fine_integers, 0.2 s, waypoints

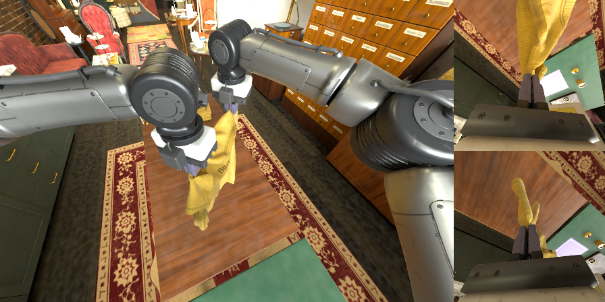R 620 0 455, 9 -3 -100, -35 -94 0, 4. L 409 79 466, 0 0 -100, -35 -94 0, 2. Base. Head 2 52. Camera 235 3 740, 62 2 -79, 3 -100 0
61998,37,45466,30727,-5576,1524,378,40921,7938,46567,30900,-5539,16,207,0,0,0,335,9069

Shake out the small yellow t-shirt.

62003,38,45478,30729,-5577,1522,660,40937,7959,46594,30899,-5545,15,22,7,0,2,330,9069
